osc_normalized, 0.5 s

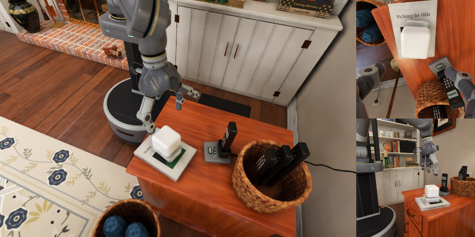R 545 436 228, 6 16 -99, -95 33 0, 103, tips 0 -65 176, 30 123 159, 0 62 178, -30 125 157. Camera 889 592 661, -61 -20 -76, -36 93 4

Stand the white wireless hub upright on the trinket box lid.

done
